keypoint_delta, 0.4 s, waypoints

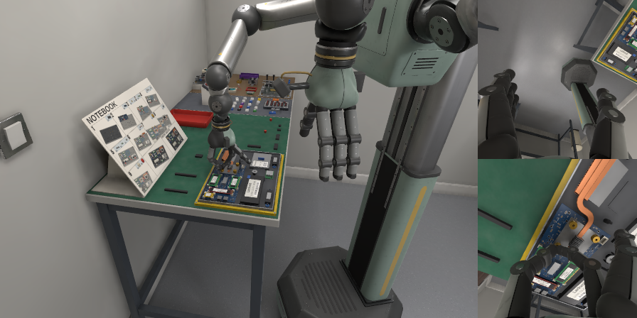R -58 574 896, -1 100 0, 91 1 41, 0, tips 0 -9 145, 23 91 138, 0 5 144, -23 96 135. L 145 261 467, 0 100 0, -17 0 98, 126, tips 0 76 145, 23 -74 147, 0 -74 147, -23 -74 147. Base. Camera 620, 0 52 85, 100 0 0

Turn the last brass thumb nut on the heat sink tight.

R499507500501500503504499495t500502500i500512491m500500502r500507494 L498500500500501499500501499 B500500500
